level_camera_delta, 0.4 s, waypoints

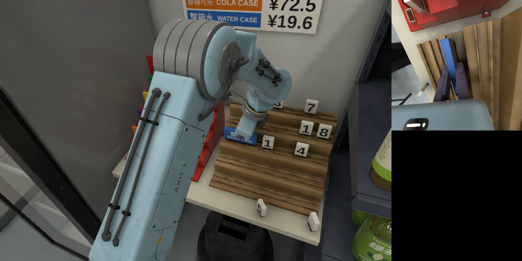R 80 548 558, -31 94 14, 41 0 91, 11. Base. Camera 678, -7 69 72, 99 11 0

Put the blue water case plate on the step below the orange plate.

R463476498500500500496 B500500500
